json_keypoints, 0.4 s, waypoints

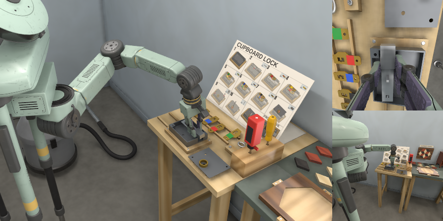R 718 50 64, 15 8 -98, -89 -42 -17, 24. Base. Camera 464 -1026 932, 10 81 -58, 99 -12 0
{"arm": {"points": [699.8, 40.6, 181.9, 737.7, 59.4, 67.5, 698.8, 41.0, 59.9]}, "base": [0.0, 0.0, 0.000]}

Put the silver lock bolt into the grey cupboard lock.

{"arm": {"points": [703.2, 43.9, 177.7, 731.7, 56.7, 60.7, 702.4, 43.7, 56.6]}}
